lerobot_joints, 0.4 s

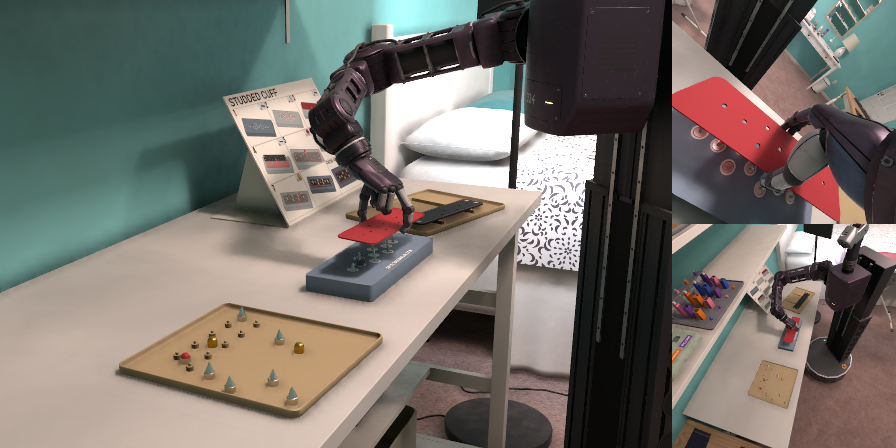R joints 73 42 -94 104 111 -69 -86, 369 -70 91, 3 3 -100, -75 67 0, 64, tips 13 2 104, 20 78 106, 5 79 106, -9 35 49, -18 34 44. Torso joints 693. Base. Camera 803 1214 475, -25 -93 -27, -96 26 0
{"j1.pos": 73.0, "j2.pos": 41.8, "j3.pos": -93.7, "j4.pos": 103.8, "j5.pos": 111.2, "j6.pos": -69.4, "j7.pos": -85.7, "grip.pos": 79, "thumb_x.pos": 12.5, "thumb_y.pos": 2.2, "thumb_z.pos": 104.5, "index_x.pos": 19.6, "index_y.pos": 78.5, "index_z.pos": 105.8, "middle_x.pos": 5.4, "middle_y.pos": 79.2, "middle_z.pos": 105.5, "ring_x.pos": -8.8, "ring_y.pos": 35.2, "ring_z.pos": 48.9, "little_x.pos": -18.1, "little_y.pos": 34.2, "little_z.pos": 44.5, "t1.pos": 692.7, "forward.pos": 0.0, "left.pos": 0.0, "turn_left.pos": 0.0}

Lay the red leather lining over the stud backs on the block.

{"j1.pos": 70.3, "j2.pos": 40.9, "j3.pos": -93.4, "j4.pos": 97.4, "j5.pos": 113.5, "j6.pos": -71.4, "j7.pos": -90.9, "grip.pos": 61, "thumb_x.pos": 12.7, "thumb_y.pos": 7.4, "thumb_z.pos": 105.0, "index_x.pos": 20.0, "index_y.pos": 75.2, "index_z.pos": 105.7, "middle_x.pos": 5.4, "middle_y.pos": 77.1, "middle_z.pos": 105.6, "ring_x.pos": -9.0, "ring_y.pos": 35.3, "ring_z.pos": 48.7, "little_x.pos": -17.8, "little_y.pos": 34.2, "little_z.pos": 44.4, "t1.pos": 692.7, "forward.pos": 0.0, "left.pos": -0.1, "turn_left.pos": 0.0}
